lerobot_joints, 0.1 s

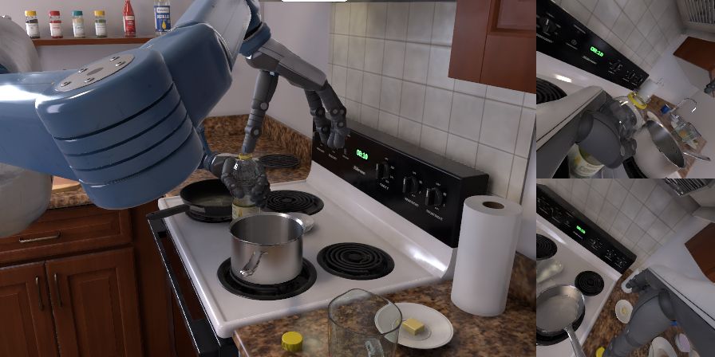R joints 102 68 -80 131 74 -86 63, 607 -288 375, 0 0 -100, 100 0 0, 136, tips 21 -16 175, 30 148 177, 6 149 178, -18 150 173, -40 147 146. L joints 24 50 -41 110 103 -26 27, 650 74 132, -16 -94 -30, -98 17 -1, 16, tips 22 -40 174, 29 -79 174, 6 -74 176, -17 -90 172, -39 -107 155. Torso joints 482. Camera 241 -1120 615, 34 88 -33, 93 -36 0
{"right_j1.pos": 102.0, "right_j2.pos": 68.2, "right_j3.pos": -79.8, "right_j4.pos": 131.0, "right_j5.pos": 74.4, "right_j6.pos": -85.9, "right_j7.pos": 62.5, "right_grip.pos": 100, "right_thumb_x.pos": 21.3, "right_thumb_y.pos": -15.5, "right_thumb_z.pos": 175.3, "right_index_x.pos": 29.9, "right_index_y.pos": 148.5, "right_index_z.pos": 177.0, "right_middle_x.pos": 5.6, "right_middle_y.pos": 149.2, "right_middle_z.pos": 177.9, "right_ring_x.pos": -17.8, "right_ring_y.pos": 149.7, "right_ring_z.pos": 172.7, "right_little_x.pos": -39.8, "right_little_y.pos": 147.0, "right_little_z.pos": 145.9, "left_j1.pos": 23.9, "left_j2.pos": 50.2, "left_j3.pos": -41.5, "left_j4.pos": 110.3, "left_j5.pos": 102.8, "left_j6.pos": -25.7, "left_j7.pos": 26.9, "left_grip.pos": 11, "left_thumb_x.pos": 22.0, "left_thumb_y.pos": -40.0, "left_thumb_z.pos": 173.6, "left_index_x.pos": 29.4, "left_index_y.pos": -79.3, "left_index_z.pos": 174.4, "left_middle_x.pos": 6.3, "left_middle_y.pos": -74.3, "left_middle_z.pos": 175.7, "left_ring_x.pos": -17.2, "left_ring_y.pos": -90.1, "left_ring_z.pos": 171.9, "left_little_x.pos": -39.3, "left_little_y.pos": -107.4, "left_little_z.pos": 155.1, "t1.pos": 482.0}

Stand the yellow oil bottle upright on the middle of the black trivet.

{"right_j1.pos": 102.1, "right_j2.pos": 68.2, "right_j3.pos": -79.8, "right_j4.pos": 131.1, "right_j5.pos": 74.4, "right_j6.pos": -85.9, "right_j7.pos": 62.5, "right_grip.pos": 100, "right_thumb_x.pos": 21.2, "right_thumb_y.pos": -15.5, "right_thumb_z.pos": 175.3, "right_index_x.pos": 29.9, "right_index_y.pos": 148.4, "right_index_z.pos": 177.0, "right_middle_x.pos": 5.6, "right_middle_y.pos": 149.1, "right_middle_z.pos": 178.0, "right_ring_x.pos": -17.8, "right_ring_y.pos": 149.7, "right_ring_z.pos": 172.7, "right_little_x.pos": -39.9, "right_little_y.pos": 147.0, "right_little_z.pos": 145.9, "left_j1.pos": 25.4, "left_j2.pos": 51.3, "left_j3.pos": -42.0, "left_j4.pos": 111.5, "left_j5.pos": 101.1, "left_j6.pos": -25.7, "left_j7.pos": 30.2, "left_grip.pos": 0, "left_thumb_x.pos": 24.1, "left_thumb_y.pos": -67.1, "left_thumb_z.pos": 166.9, "left_index_x.pos": 29.3, "left_index_y.pos": -69.9, "left_index_z.pos": 172.2, "left_middle_x.pos": 6.8, "left_middle_y.pos": -66.1, "left_middle_z.pos": 171.4, "left_ring_x.pos": -16.8, "left_ring_y.pos": -84.9, "left_ring_z.pos": 170.4, "left_little_x.pos": -39.2, "left_little_y.pos": -106.5, "left_little_z.pos": 155.2, "t1.pos": 482.1}
